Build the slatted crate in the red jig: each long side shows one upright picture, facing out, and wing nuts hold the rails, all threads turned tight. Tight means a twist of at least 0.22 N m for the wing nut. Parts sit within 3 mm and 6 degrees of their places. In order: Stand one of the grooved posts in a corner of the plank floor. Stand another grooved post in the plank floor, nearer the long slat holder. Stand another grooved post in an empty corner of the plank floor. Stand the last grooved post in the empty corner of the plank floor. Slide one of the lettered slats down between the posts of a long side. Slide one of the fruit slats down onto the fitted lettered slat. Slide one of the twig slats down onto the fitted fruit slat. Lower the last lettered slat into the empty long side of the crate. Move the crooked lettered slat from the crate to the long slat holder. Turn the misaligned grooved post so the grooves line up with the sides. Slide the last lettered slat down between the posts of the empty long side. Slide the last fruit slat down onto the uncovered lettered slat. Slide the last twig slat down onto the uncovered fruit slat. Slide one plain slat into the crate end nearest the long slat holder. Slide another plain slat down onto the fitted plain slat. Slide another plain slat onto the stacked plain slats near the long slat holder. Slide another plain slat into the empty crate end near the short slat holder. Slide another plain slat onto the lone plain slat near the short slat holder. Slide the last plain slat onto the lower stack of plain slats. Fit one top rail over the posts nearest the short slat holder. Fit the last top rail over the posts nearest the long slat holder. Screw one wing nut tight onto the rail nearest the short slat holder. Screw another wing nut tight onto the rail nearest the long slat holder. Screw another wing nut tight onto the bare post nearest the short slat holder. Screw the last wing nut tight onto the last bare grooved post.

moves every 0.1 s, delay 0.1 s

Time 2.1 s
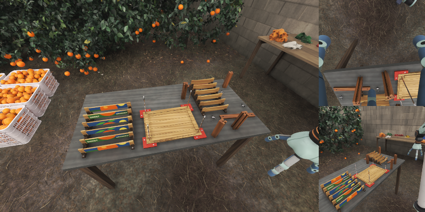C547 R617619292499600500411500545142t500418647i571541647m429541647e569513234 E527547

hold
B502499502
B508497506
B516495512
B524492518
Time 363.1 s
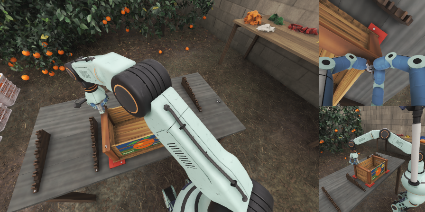C552 R427636350500600499461501592014t500483633i515504629m502513628e494549301 E482552

Rt500499500i501503503m478501505
Ri500502502m482499504
Rm483493503
Rm495494501
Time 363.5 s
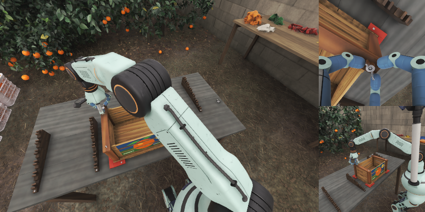C552 R427636350500600499461501592027t500480633i517509632m479515632e494548300 E482552

Rm504496500
Rm508498500
R500498500t500496500i504503500m503502500
R500487500
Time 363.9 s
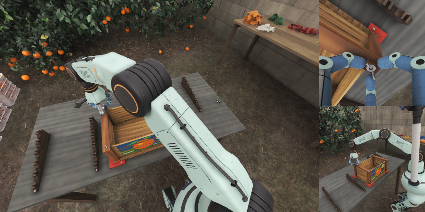C552 R427636350500600499461501592025t500480633i517509633m480510633e494548300 E482552

R503476501500501500500
R520476505500502500500
R540482511500502500500
R553491515500503500500
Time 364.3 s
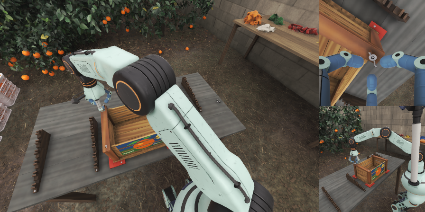C552 R433627352500600500463500593032t500476633i521512633m479512633e501541299 E482552

R559497517500503499500
R560500517500503499500
R560500518500503500500
R560500518500503500500
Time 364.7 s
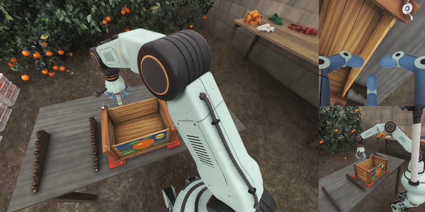C552 R458626359500600500467500595032t500476633i521512633m479512633e515531300 E482552

R561500518500503499500
R560500517500503499500
R560501517500503499500
R560502517500503499500
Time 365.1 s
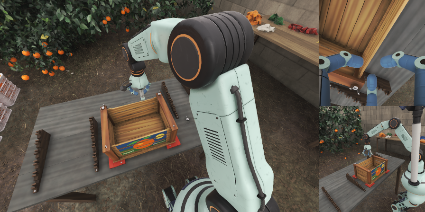C552 R482626366499600500471500596032t500476633i521512633m479512633e525526300 E482552

R560504517500502499500
R561507516500502499500
R559509516500503499500
R559511516500503499500
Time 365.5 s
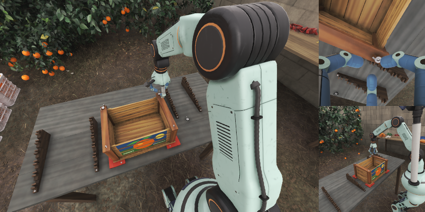C552 R508628373499600499475500597032t500476633i521512633m479512633e535524301 E482552

R559514515500503499500
R559516515500503500500
R558518515500503500500
R557520514501503499500
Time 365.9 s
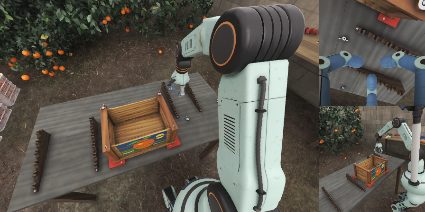C552 R537634381499600499480501598032t500476633i521512633m479512633e546528308 E482552

R557523513501503499500
R557524513500503499500
R556524513500503499500
R557525513501503499500
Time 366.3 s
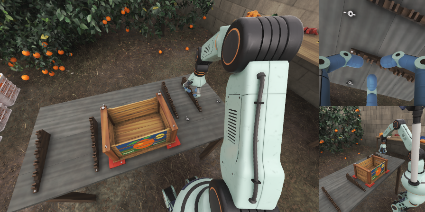C552 R558643386499600499483501599032t500476633i521512633m479512633e553533314 E482552

R556525513501503500500
R556525513500503500500
R556525513500503499500
R556525513501503499500
